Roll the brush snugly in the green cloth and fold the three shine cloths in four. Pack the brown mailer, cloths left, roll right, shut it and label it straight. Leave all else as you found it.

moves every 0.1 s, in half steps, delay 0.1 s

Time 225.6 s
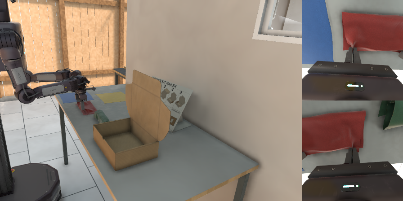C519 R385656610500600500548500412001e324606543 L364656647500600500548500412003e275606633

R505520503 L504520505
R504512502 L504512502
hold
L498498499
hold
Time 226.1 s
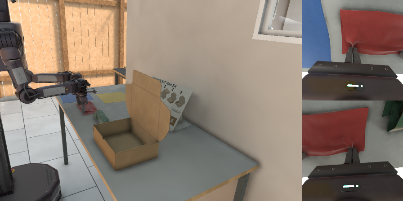C519 R386660610500600500548500412001e325606542 L365660648500600500548500412003e276606633

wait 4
L498500499
R498500499
hold
hold
R498498499498500499511 L498500499500500500510
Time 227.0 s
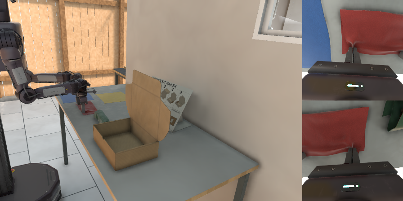C519 R386660610500600500548500412001e325606542 L365660648500600500548500412003e276606633

hold
hold
hold
hold
L498500499
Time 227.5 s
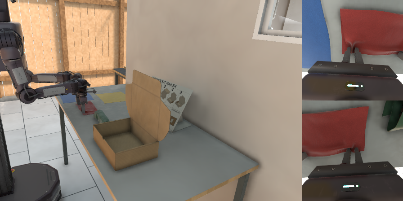C519 R385660610501600499548499412012e326606542 L365661648500600500548500412013e276606633

R498498499502500501507 L498500499500500500507
R499498497 L497500501
R499500497500500500506 L497500501500500500506
R500500496 L496502503
R503500495 L495502504
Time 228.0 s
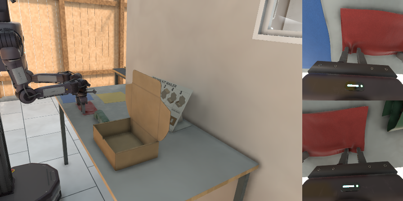C519 R386660610500600500548500412025e325606542 L365661648500600500548500412026e276606633

R502502492 L494502506
R502502492 L493502508
R502500492 L493500508
R502500492 L494502506
R501502494 L495502504
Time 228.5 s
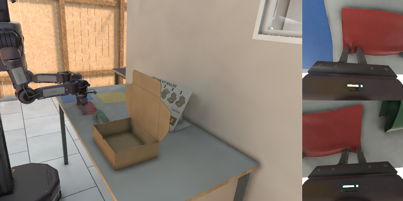C519 R387661608500600500548500412025e325606542 L364661650500600500548500412026e275606633

hold
hold
hold
R500484500 L497484501
R500466500 L497466501
R500456500502500496500 L500458500
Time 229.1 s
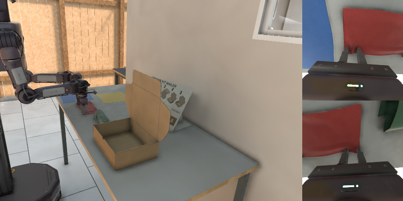C519 R387659608500600500548500412025e325606542 L364659650500600500548500412026e275606633

R498456495504500493500 L500462500504500497505
R500454484506500489500 L503466499505500496500
R502452471509498484500 L505470498504500493508
R504452459511498481500 L508472498504500493500
R504454450511500481503 L509476496504500493508
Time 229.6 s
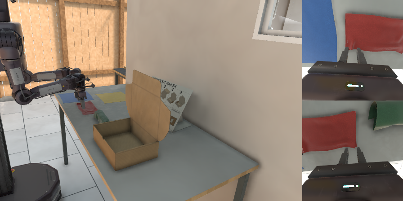C519 R388646604511599506549500413025e319607535 L365650650504600503548500412033e274606633

R505458448510500482500 L511482497504500493500
R505462448510500482506 L510486499503500495500
R506468447509500484500 L509490500
R506470447505500487506 L507492499
R507472449504500489500 L506494497
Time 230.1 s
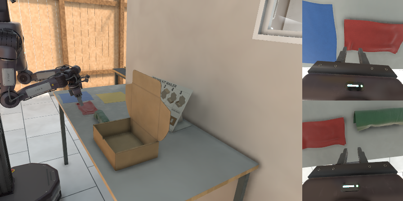C519 R390636589526595515549500413035e309606523 L368646650508600505548501412036e275606635

R509476450506500489500 L506494497
R508480452506502489500 L504494497
R507482454506502489505 L504496497
R506486455505500491500 L504498497
R505490462504500493500 L503498499
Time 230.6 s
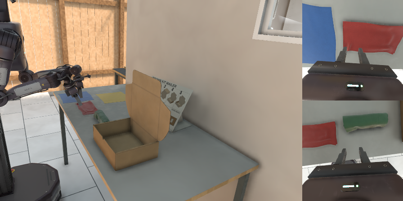C519 R392630576536591520548500412040e295603524 L370645649508600505548501412036e277606635

R503494479
L500498500
hold
R498500499
L500500496
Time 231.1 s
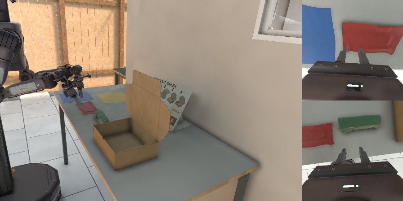C519 R393629572538590521548500412040e293603526 L371645649508600505548501412036e278605635

L513500484
L527502471499500502500
L536506463497498505500
L540512460497498505503
L537516461496498503500
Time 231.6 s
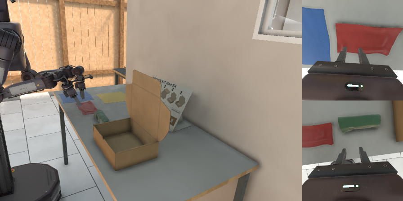C519 R393629572538590521548500412040e293603526 L377646643505600504549501413036e286603634

L530520466496498503500
L520516477496500503500
L507508490499500502500
L501502498
hold
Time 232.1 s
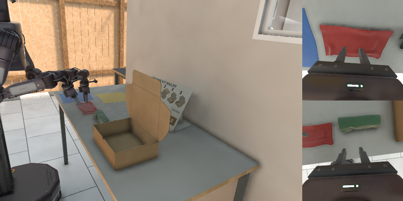C519 R393629572538590521548500412040e293603526 L383650636503600502550500413039e292601633

hold
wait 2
L497500501
L497504501
L497506501
L497506501
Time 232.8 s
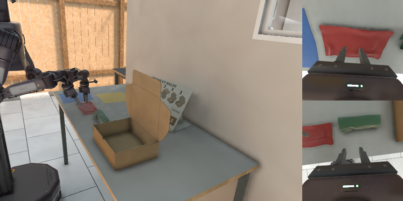C519 R393629572538590521548500412040e293603526 L383651636503600502550500413039e291601633

L498506499
L498506499
L497502501500500500494
hold
hold
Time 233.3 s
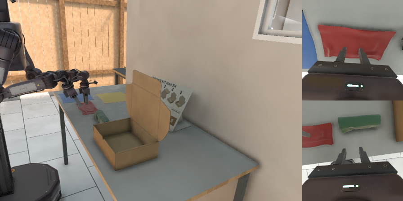C519 R393629572538590521548500412040e293603526 L383652636503600502550500413039e291601633

hold
hold
L498500499
L498500499500500500494
hold
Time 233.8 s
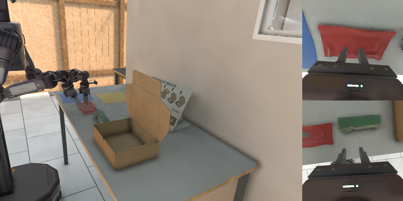C519 R393629572538590521548500412040e293603526 L383653636503600502550500413027e291601633

L498500499
L497502501
L499504502500500500493
hold
L498500499
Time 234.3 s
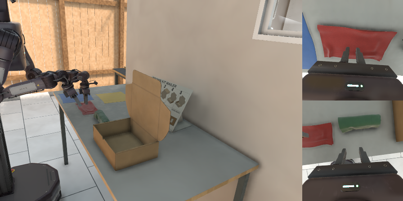C519 R393629572538590521548500412040e293603526 L384654636502600502550501413020e292601633

L498502499
L497504501498500499494
hold
L498500499
L498502499
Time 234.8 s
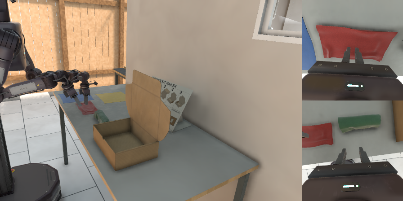C519 R393629572538590521548500412040e293603526 L384654636503600501550500413014e292601633

L497504501500500500486
hold
L497500501
L497502501
L497504501
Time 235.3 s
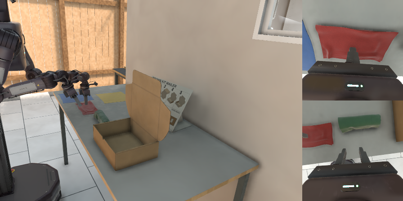C519 R393629572538590521548500412040e293603526 L384655636503600501550500413000e292601633

L498506499
L498506499
L499504502
L499502502
hold
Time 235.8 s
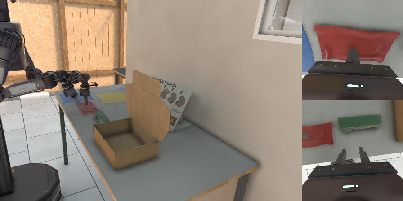C519 R393629572538590521548500412040e293603526 L384657637502600501550500413000e292601633

L498500499
hold
hold
L497498501501500498540
hold
hold
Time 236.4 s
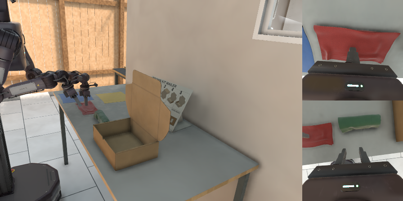C519 R393629572538590521548500412040e293603526 L384657637503600502550500413000e291601634

hold
hold
hold
hold
hold
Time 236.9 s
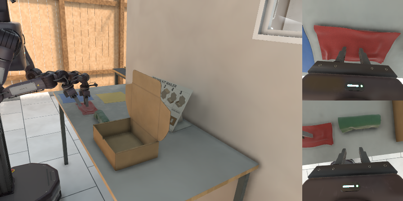C519 R393629572538590521548500412040e293603526 L384657636503600502550500413040e291601634

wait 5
Le511496508
hold
Le516494509
hold
L500506496498498504500e521490507
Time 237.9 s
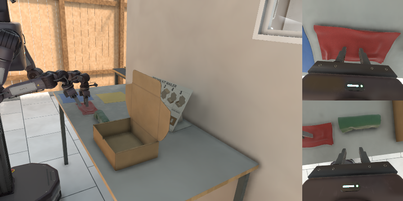C519 R393629572538590521548500412040e293603526 L384657637503600502549500413040e293601635

L506518489497498505500
L507518490497498505500
L503508495
L498500499
hold
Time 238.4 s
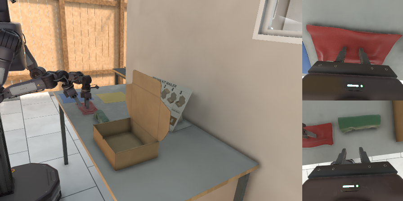C519 R393629572538590521548500412040e293603526 L385660635499600500551500414040e298599636

hold
hold
hold
L497502501
L497504501
L498506499
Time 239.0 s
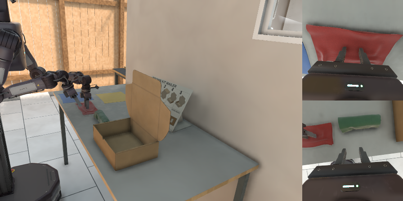C519 R393629572538590521548500412040e293603526 L385661635500600500551500414040e297599636

L498506499
L497506501
L497506501500500500490
L497506501500500500490
L497506501500500500490
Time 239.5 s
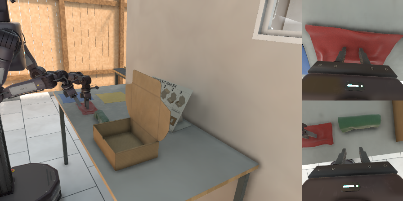C519 R393629572538590521548500412040e293603526 L385661635500600500551500414040e298599636

hold
hold
hold
L496506500500500500494
hold
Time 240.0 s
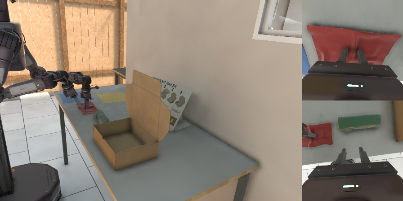C519 R393629572538590521548500412040e293603526 L385661635500600500551500414025e298599636

L496506500500500500492
hold
hold
hold
L496506500499500502494
hold
